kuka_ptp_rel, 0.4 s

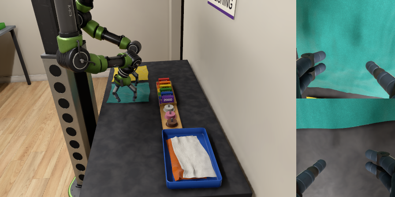R joints -62 -11 88 26 -101 49, 171 28 64, 9 1 -100, 97 21 9, 67, tips 0 -43 145, 12 42 147, -12 41 146. L joints 1 -37 104 7 -101 10, 134 211 61, 9 1 -100, -97 -20 -9, 68, tips 0 44 146, 12 -42 147, -12 -42 147. Torso joints 837. Base. Camera 559 -1074 737, -20 84 -50, 98 21 -5

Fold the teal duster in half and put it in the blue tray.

R: PTP_REL {A1 0.34, A2 -0.36, A3 0.33, A4 -0.05, A5 0.00, A6 -0.40}
R: GRIP(67.3)
L: PTP_REL {A1 -1.57, A2 0.05, A3 0.10, A4 0.67, A5 -0.03, A6 1.60}
L: GRIP(67.8)
SET_base({forward -18.1, left 76.9, turn_left -0.06})
